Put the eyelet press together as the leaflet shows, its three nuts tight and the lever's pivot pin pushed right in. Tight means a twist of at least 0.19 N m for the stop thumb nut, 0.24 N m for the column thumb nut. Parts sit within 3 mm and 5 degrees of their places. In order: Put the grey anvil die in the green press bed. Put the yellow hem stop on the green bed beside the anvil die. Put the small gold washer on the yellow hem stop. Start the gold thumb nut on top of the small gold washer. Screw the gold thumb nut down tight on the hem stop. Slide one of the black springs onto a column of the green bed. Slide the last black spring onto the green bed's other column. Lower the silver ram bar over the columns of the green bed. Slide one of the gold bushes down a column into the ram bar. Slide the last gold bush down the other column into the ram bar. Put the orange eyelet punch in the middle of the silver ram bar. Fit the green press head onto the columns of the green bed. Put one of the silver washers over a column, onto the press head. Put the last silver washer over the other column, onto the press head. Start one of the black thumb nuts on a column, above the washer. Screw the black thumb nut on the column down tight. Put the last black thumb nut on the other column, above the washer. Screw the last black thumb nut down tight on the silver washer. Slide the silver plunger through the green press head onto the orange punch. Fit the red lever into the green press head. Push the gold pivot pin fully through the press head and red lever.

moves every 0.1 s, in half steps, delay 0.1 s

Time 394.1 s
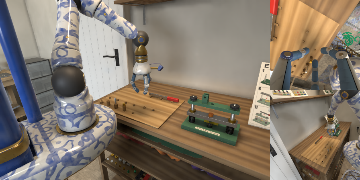C522 R503578437501600500438501422037t500474646i523513647m477513647e435471423

R410520548500458502500
R410522548500458502500
R411526544500458502500
R417528541502462502500
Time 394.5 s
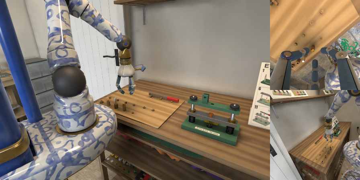C522 R480583448501600499470500405037t500474646i523513647m477513647e424470418

R428528538502468502500
R445524529502474500500
R463520519502482500500
R481510510
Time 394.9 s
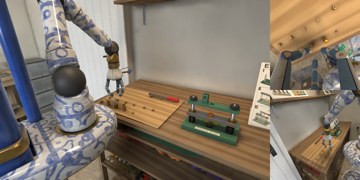C522 R467589455501600500491500400037t500474646i523513647m477513647e420471418

R495502503500498502500
hold
hold
R502512502502498500500t500502500i498499500m502498500
